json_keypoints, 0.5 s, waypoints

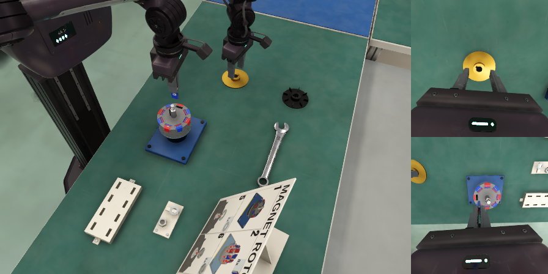R 384 76 190, -1 -1 -100, 33 -94 1, 4. L 398 353 45, 0 0 -100, 4 -100 0, 48. Base. Camera 812 -339 812, -35 45 -82, 80 61 -1
{"right": {"points": [384.8, 77.0, 309.8, 379.7, 87.2, 189.7, 387.6, 64.1, 189.9]}, "left": {"points": [397.9, 352.7, 164.8, 399.6, 318.6, 44.8, 396.8, 386.7, 44.8]}, "base": [0.0, 0.0, 0.000]}

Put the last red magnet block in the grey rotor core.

{"right": {"points": [384.8, 84.8, 271.4, 381.6, 94.2, 151.4, 387.0, 74.5, 151.4]}, "left": {"points": [398.1, 351.3, 165.4, 399.7, 317.3, 45.4, 397.0, 385.4, 45.4]}, "base": [0.0, -0.1, 0.000]}
